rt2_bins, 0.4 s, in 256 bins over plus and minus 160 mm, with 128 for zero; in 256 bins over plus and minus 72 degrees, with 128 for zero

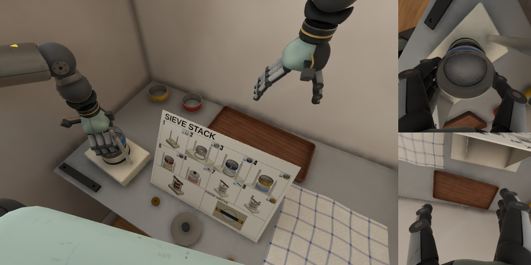R 548 -114 361, 0 0 -100, 0 100 0, 126, tips 0 -75 145, 23 74 147, 0 74 147, -23 74 147. L 425 421 142, 0 0 -100, 91 42 0, 96, tips 0 59 145, 23 -51 146, 0 -55 146, -23 -51 146. Base. Camera 127 19 690, 59 14 -80, 24 -97 0

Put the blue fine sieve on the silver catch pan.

0 128 128 128 128 128 128 0 128 128 128 128 128 128 128 128 128 128 128 128 127 133 112 128 128 128 92 128 128 128 128 128 128 128 128 128 128 128 128 128 128 128
